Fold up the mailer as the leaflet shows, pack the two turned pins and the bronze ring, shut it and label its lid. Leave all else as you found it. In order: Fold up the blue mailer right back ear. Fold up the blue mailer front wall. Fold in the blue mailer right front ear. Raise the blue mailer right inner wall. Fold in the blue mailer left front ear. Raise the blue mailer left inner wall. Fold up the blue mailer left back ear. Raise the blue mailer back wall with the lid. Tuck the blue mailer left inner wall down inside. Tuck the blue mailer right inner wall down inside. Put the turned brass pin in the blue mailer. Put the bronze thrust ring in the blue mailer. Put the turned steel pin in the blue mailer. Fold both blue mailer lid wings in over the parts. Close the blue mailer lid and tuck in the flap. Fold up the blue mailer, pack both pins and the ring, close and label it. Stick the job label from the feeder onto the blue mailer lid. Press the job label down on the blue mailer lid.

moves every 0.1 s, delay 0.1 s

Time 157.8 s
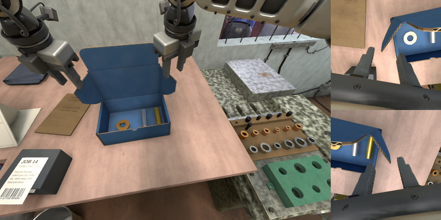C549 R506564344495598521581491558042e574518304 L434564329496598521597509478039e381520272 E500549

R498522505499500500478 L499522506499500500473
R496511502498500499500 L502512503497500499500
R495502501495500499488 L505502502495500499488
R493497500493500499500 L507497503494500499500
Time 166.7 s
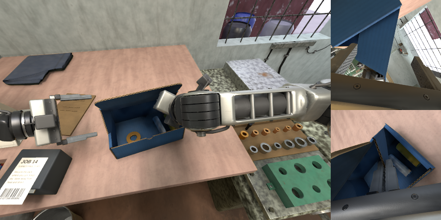C549 R502583324477571566588545483002e586549298 L447580315581534547486433573101e370530232 E500549

R500502500 L501500503 B498500503
R500502502 L502500505500501500500 B496500505
R501502504 L502500507 B495500507
R501502505499500501500 L503500509500501500500 B493500510
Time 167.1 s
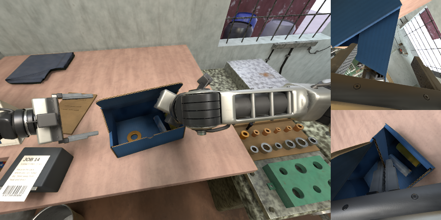C549 R502583326477571566588545483002e587549298 L447580317582534546487433573101e370531235 E500549

R503502507 L504500511500501500500 B492500512
R504502509499501501500 L505500513500502500500 B491500513
R506502510 L507500514500502500500 B490500515
R508502511499502502500 L508500516500502500500 B488500517
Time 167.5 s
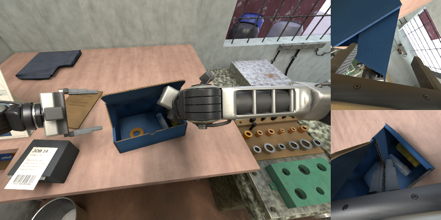C549 R505583329479571567588544481002e588549297 L450580322583535544489433574101e370533241 E500549

R509502512499502502500 L509500518500503500500 B487500518
R510502513499502502500 L511500520500503500500 B486500519
R511502514499502502500 L513500521500503500500e506502528 B485499521
R512502514499503501500 L514500521500504500500e508502529 B484499522
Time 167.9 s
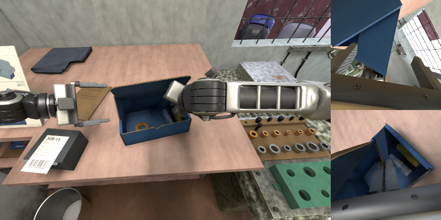C549 R510583335482571568586545476002e592548295 L455580330585534540492433574101e372535251 E500549

R513502514499503501500 L514500522500504500500 B484500522
R514501515499503502500 L515501523500504500500 B484500523
R515501515499503502500 L516500524500504500500 B483500524
R517502514499503502500 L518500523500504500500 B483500524
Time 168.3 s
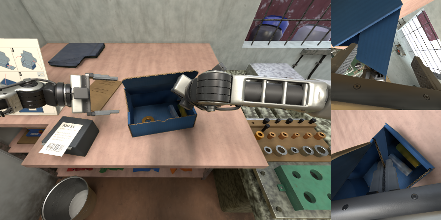C549 R517583341486571569585544471002e596547293 L461580340587534534497433574101e377537263 E500549

R518502514500504502500 L519500522500504500500 B483500524
R518502513499504501500 L519501523500505500500 B483499524
R519501513499504501500 L520500523500505500500 B483499523
R519501512499504502500 L521500521500504500500 B484499522
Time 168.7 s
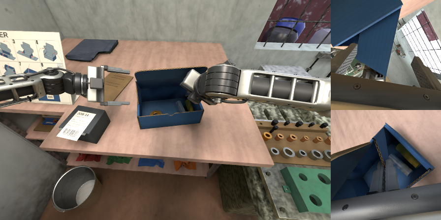C549 R525583347491571569583544465002e600546291 L470580350590534528502433575101e384539276 E500549

R519501511500504502500 L521500520500504500500 B485500522
R519501510500504502500 L520500519500504500500 B485500521
R518501510500504502500 L519500518500504500500e521499522 B485500520
R518501509500504502500 L519500517500504500500 B486500519
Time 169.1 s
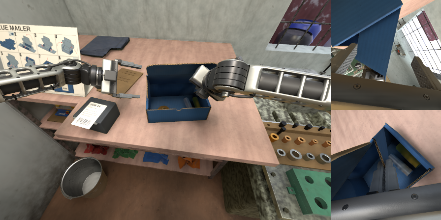C549 R533583352495571570580545460002e604545288 L478580358591534522507433574101e393540286 E500549

R518501507499504502500 L519500515500504500500 B488500517
R517501506499504502500 L518500513500503500500 B489500515
R517501504499504502500 L517500512501503501500 B490500514
R516501503500503501500 L516500510501503501500 B491499512
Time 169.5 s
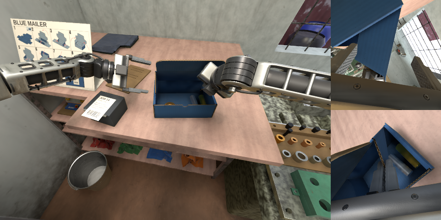C549 R541583355498571570578545456002e607544285 L486580363592535517511433574101e402541293 E500549

R514501502500503501500 L514500509500503500500 B493499510
R513501501499503501500 L513501507 B494500508
R511500501499503502500 L510500505500502500500 B496500506
R508501499500503501500 L507500503 B497500504
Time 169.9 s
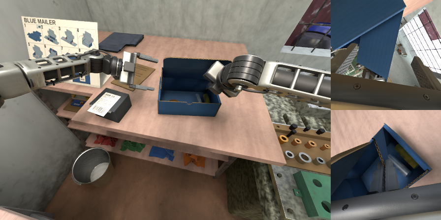C549 R546583355500571570577545454002e609543283 L491580367593535514514433573101e409542297 E500549

R507501498500503501500 L507500501500501500500
R506501498 L506500500500501500500
R504500498 L504500500
R503500499 L503500500
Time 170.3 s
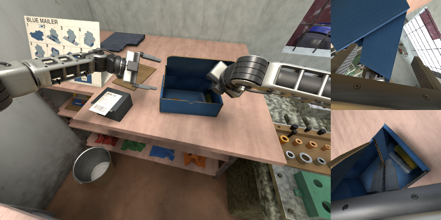C549 R548583355502571570576545453002e610543282 L494580367593535512515433573101e411542298 E500549

R503500499 L502500500
hold
hold
hold
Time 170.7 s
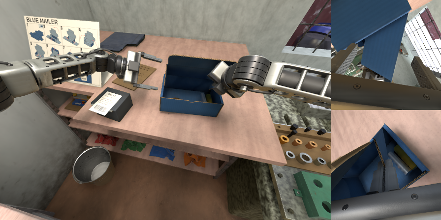C549 R548583355502571570576545453002e611543281 L494580367593535513515433573101e411542298 E500549

R500500500500500500500 L503496493501496502500
L505493486501492505496
L505491483502491506500
L506492485502491505500
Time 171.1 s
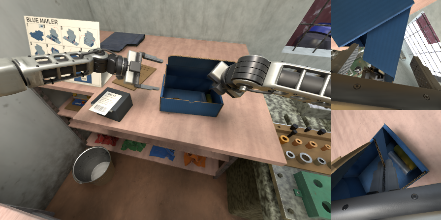C549 R548583355502571570576544453002e610543282 L496577362589539521512433573097e405537295 E500549

L512499492
L517506501500498501500
L520510505
L518508505500500500495
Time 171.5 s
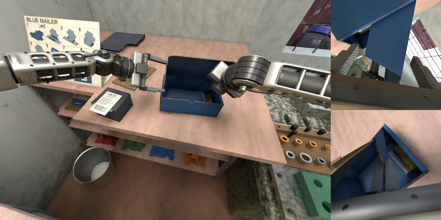C549 R548583355502571570576544453002e610543282 L502579361587542526510432573097e407535297 E500549

L511505503
L504502502
hold
hold
L500500500500500500474
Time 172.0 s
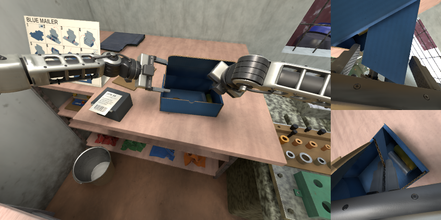C549 R548583355502572570576544453002e610543282 L505580362587541526510432573092e409536298 E500549

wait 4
L500500500500500500490
hold
hold
R498500500500500499500 L498503500500500499500
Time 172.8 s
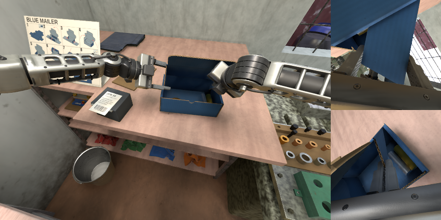C549 R548583355502572570576544453002e610543282 L505580362587541526510432573073e409536298 E500549

R496501500500500497500 L495507500500500497500
R494502500500501496500 L494509500500500495500
R494501500500501496500 L493509500500500495500
R494497500500500496500 L494505500500500496500
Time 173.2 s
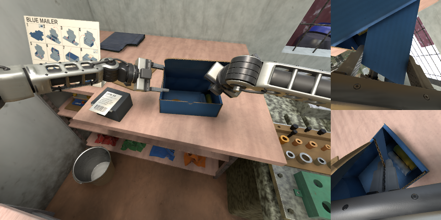C549 R546583355507572569579539452002e607543285 L503583362590535526505432573073e408544296 E500549

R494492500500500496500 L494501500500500496500
R494489501501500496500 L493501500500500495500
R494489501501500496500 L493501500500500496500
L495502500500500498500
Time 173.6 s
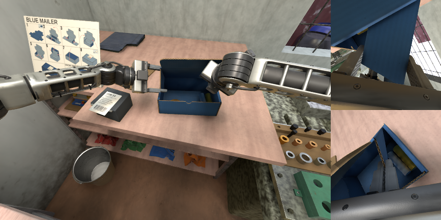C549 R544581355511572569581533452002e604542288 L501583363592530526501432574073e406547294 E500549

hold
R500497500
hold
R499496500 L498502500501500499500
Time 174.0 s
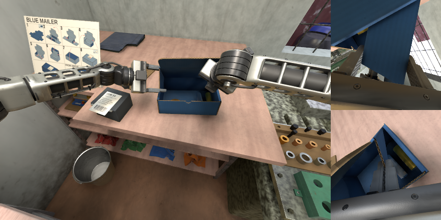C549 R543580355511572569581533452002e603542289 L500583363592530526501433574073e406547294 E500549

R497493500501500498500 L496502500501500498500
R495491500501500496500 L494501500500500496500
R494490501501500496500 L494501500500500496500
R495492500501501497500 L495501500501500497500
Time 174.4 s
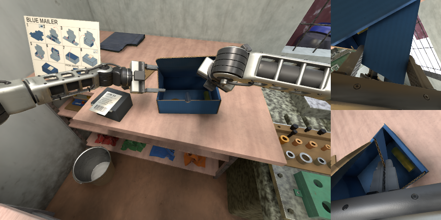C549 R542578355515572568583529452002e601541291 L499583363593525525498433574073e406550293 E500549

R497494500 L497502500501500498500
R499496500501500499500
hold
hold
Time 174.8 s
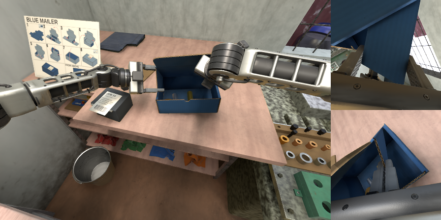C549 R541577355516571568583527452002e599540292 L498583363594523525497433574073e406551292 E500549

hold
R505504499502500503500 L503503499501500503500
R508510499502500506500 L507504499501500506500
R510512499502501508500 L509504499501500508500
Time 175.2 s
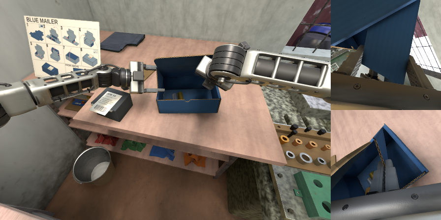C549 R542579355513571569583531453002e602541290 L499583363593527525499433574073e406549293 E500549

R509511499501501507500 L508504499501500507500
R507509499501501506500 L506504499501500505500
R505507499501501504500 L504504499501500504500
R503504500 L502503500
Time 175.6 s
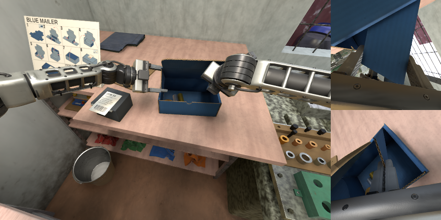C549 R545583355507572569579538452002e606544286 L502583363590534526505432573073e407545296 E500549

R502501500500500501520
R502501498
R504500494500500500500
R506495484500495495500
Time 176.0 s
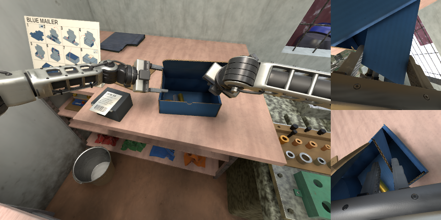C549 R546583354507571570579539453022e607544285 L502584363590535526505432573073e408545296 E500549

R510489475499490491500
R518488480498493494500
R528489491497501499500
R538488497492511504500
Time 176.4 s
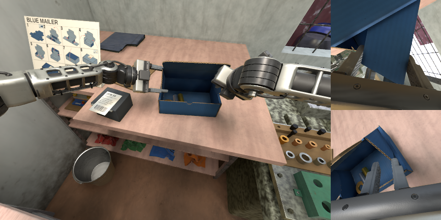C549 R554578347507572569585531458022e615539277 L502584363590534526505432573073e408545296 E500549

R545484499486520508518
R543475504483524510500
R533467510483525511540
R515460518484525511500
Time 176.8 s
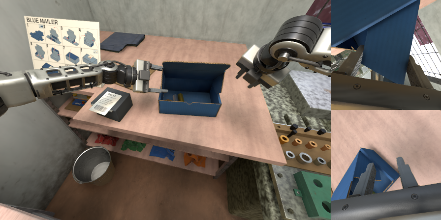C549 R571568348515587548562529427064e617533276 L502584363590534526505432573073e408545296 E500549

R499456524484525511523
R486457525483524510500e458473542
R479463523483523510520e452465539 Le501496501
R467474519484524510500e449464532
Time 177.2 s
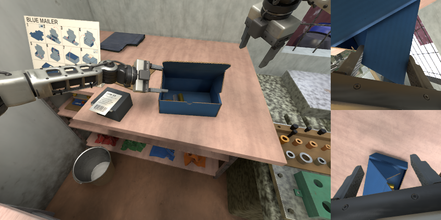C549 R567550358512597519529515405107e600522293 L502583363590534526505432573073e408544296 E500549

R456487514485524510500e446468527
R450497509486522509500e446477522
R449501507488520508500e447487518
R448504506493512505500
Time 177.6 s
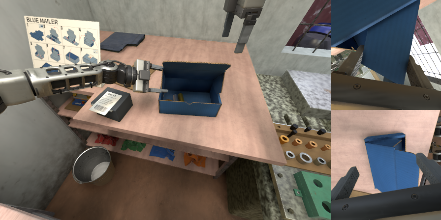C549 R547547362501600495496495400107e577512302 L502584363590535526505432573073e408544296 E500549

R448505505
R455504504500501500500
R466503504
R481502503
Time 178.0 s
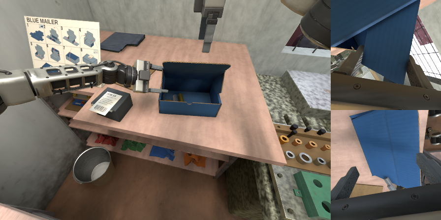C549 R528549364500600493491493401107e560512305 L502584363590535526505432573073e408544296 E500549

R493502501
hold
hold
hold
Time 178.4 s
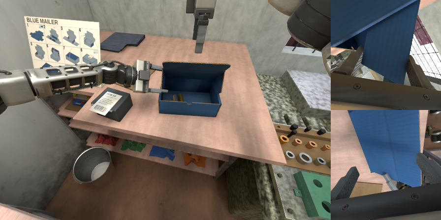C549 R526549364500600493492493401107e558512305 L502584363590534526505432573073e408544296 E500549

hold
R498507499
R497514498
R498520498
R499521497
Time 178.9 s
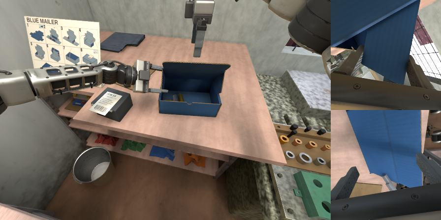C549 R525554363500600493492493401107e561514306 L502584363590534526505432573073e408544296 E500549

R499520493
R499519489
R499521490
R499524492
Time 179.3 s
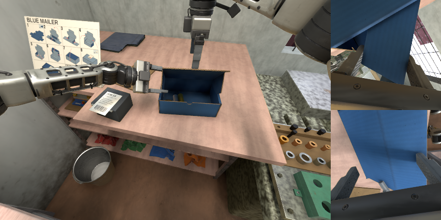C549 R524562359499600493492493401107e567519306 L502584363590534526505431572073e408545296 E500549

R500525495
R500525497
R500523501504500500500
R500521506507500499500
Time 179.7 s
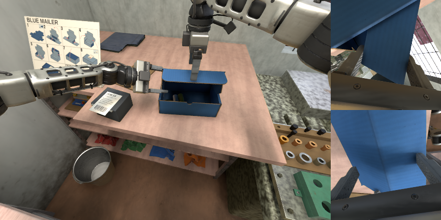C549 R524571357499600494492494401107e571523306 L502584363590534526505431572073e408544296 E500549

R501518510509500499500
R501516512508500499489
R501517511500500500500
R501517510493500501484
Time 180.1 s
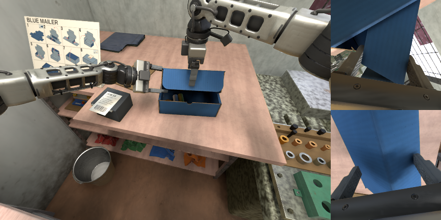C549 R524578361500600501492501400096e571526306 L502584363590534526505431573073e408544296 E500549

R501514507492500501500
R501509504496500500500
R501506503
hold
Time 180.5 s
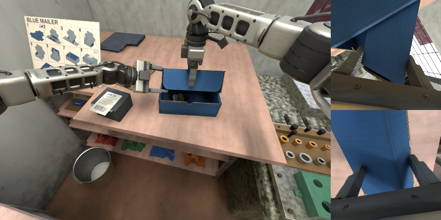C549 R524581362499600492492492401082e566528307 L502584363590534527505431572073e408544296 E500549

hold
hold
R502502502500499500500 L498500499499500500522
R503502503499499500500 L494499498
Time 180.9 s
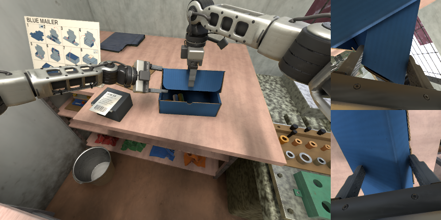C549 R525582362499600492492492401082e566529307 L502584362590534527505431573090e407544296 E500549

L482493495
R502502502501500499497 L471488492
R502504500504500499500 L470488492
R501507498507500499500 L477491493
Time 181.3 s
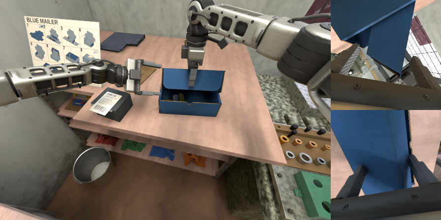C549 R525582362500600493492493401079e567529307 L492580360590535527505432573095e399541291 E500549

R501510496509500499500 L488495497
R501512495511500499500 L496498499
R501513495512499499500
R501514496512499499500
